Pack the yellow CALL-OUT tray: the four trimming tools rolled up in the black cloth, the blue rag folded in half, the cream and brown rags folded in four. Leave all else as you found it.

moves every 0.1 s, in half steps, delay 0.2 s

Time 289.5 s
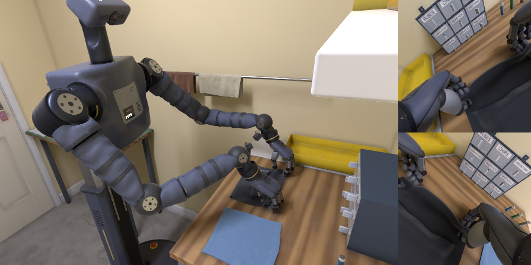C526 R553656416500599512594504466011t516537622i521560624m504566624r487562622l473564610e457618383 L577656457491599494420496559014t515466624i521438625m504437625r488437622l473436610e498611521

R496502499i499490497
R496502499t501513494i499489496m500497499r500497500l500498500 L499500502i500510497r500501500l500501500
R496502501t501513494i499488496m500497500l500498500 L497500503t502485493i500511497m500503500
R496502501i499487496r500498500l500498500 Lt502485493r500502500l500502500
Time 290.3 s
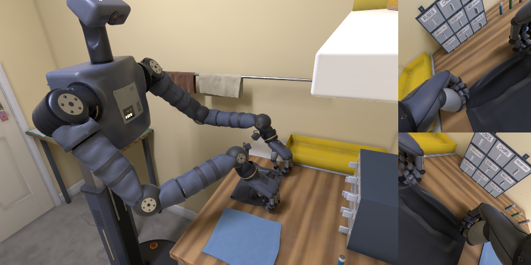C526 R551656416500599512594504466000t516546620i521559625m504559623r487557622l472559610e455619383 L575656458490599494420496559000t516453621i521440625m504442624r488442622l473440609e497611523

Rr500499500l500499500
Rm501496499r500499500l500499500 Li500515495
Rt501517492i498484494r500498500l500498500
hold
Ri498483494m500496499 Lt502482491m501504498
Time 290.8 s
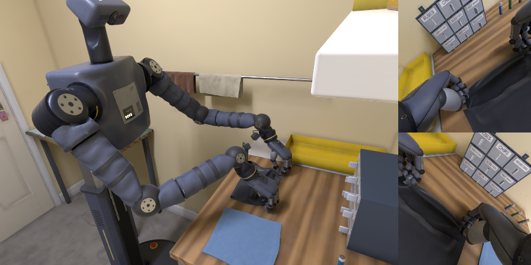C526 R550656416500599512594504465000t517546621i522559625m504557623r487555622l472557610e455619383 L575656458490599494420496559000t515453621i520440625m504443624r488445622l473443609e497611523

Rm500496498 Ll500501500
Rt502518491r500499500l500499500 Lr500501500
Ri499483493m500496498
hold
Li499515494
hold
R499500498 L500500500
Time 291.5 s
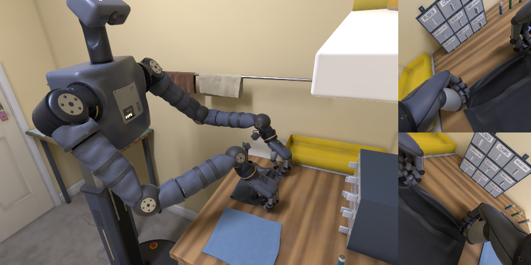C526 R550656416500599512594504466000t516546621i521558626m504556624r487553622l472555610e455619383 L575656459490599494420496559000t516453621i522440625m505443624r488446622l473444609e497611523

R499496498498500499500 L500494500499500498500
R499490498 L500490500
R498486499499500498500 L500486500497500497500
R498486501499500496500t501513494i499486495m501498499 L501486502
R494486502498500494500t500505498i500490497m501500500 L497486503497500497500
R492486502498500492500t500504499i500491497 L495484503494498493500
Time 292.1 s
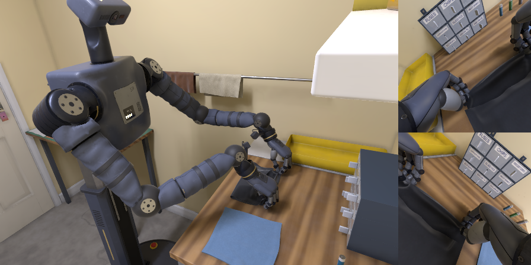C526 R550654416501599511594503466000t516546621i521558626m504556624r487553622l472555610e455619383 L575654459492599493420498559000t516453621i522440625m505443624r488446622l473444609e496611524

R493486504498502492500 L493486504494498493500
R493486504496502493500 L491486504497500495500
R493486504496500493500t500506498 L491486506497500495500
R493488504498500494500 L495490505497500495500
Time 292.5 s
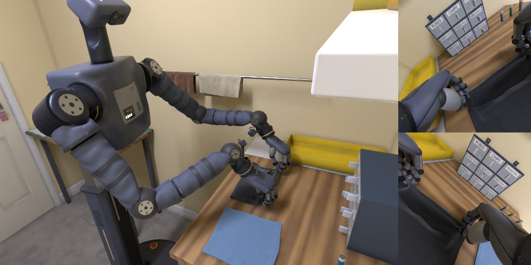C526 R549651416506599509594497465000t516545622i522558626m505556624r487553622l472555610e453620382 L574651459496599490419503559000t516453621i522440625m505443624r488446622l473444609e494612527

L499494502
hold
Ri499491497
hold
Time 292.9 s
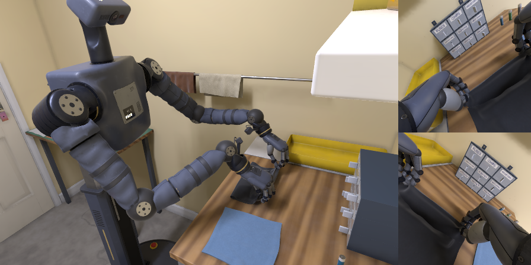C526 R548649417510599508593493465000t516545622i522558626m505556624r487553622l472555610e451621382 L573649460499599488419507559000t516452621i522440625m505443624r488446622l473444609e492612529

hold
Rr500499500
R498496501 L498498501498498499500
R492490502499500496500 L493490504497498497500
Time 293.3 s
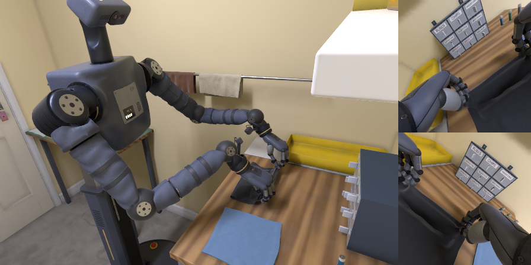C526 R548649417510599508593493465000t516545622i522558626m505556624r487553622l472555610e451621382 L573649460499599488419506559000t516452621i522440625m505443624r488446622l473444609e492612529

R485484506498500492500 L486484508497500495500
R482484509496502493500 L482482511496500493500
R480486511497502495500 L483486513497500495500
R480490511498500492500 L483490513495498495500
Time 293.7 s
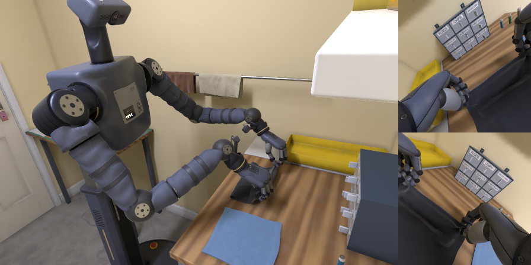C526 R546647418514599507593489465000t516545622i522558626m505556624r487552622l472555610e450622382 L571647461502599486419510558000t516452621i522440625m505443624r488446622l473444609e490613532

R482494509498500492500e486506493 L482496511495498495500
R480498509497500495500 L481498513496500493500
R478498512496502493500 L479498514496500493500
R476500512498502492500 L478498512497498495500
